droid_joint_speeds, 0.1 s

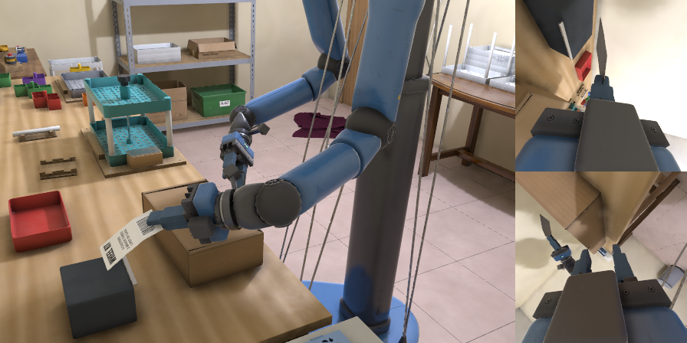R joints -1 -28 100 71 -57 22, 324 -35 73, 41 80 -43, -60 -12 -79, 40. L joints 29 3 86 73 -64 19, 580 278 176, 79 -54 -28, 34 2 94, 0. Torso joints 738. Base. Camera 709 1029 617, -35 -84 -42, -92 38 2

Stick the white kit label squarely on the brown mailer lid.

[0.00, -0.01, 0.01, 0.01, 0.01, -0.01, 0.57, 0.01, -0.01, 0.02, 0.00, -0.01, 0.00, 0.97, 0.000, 0.000, 0.000, 0.00]
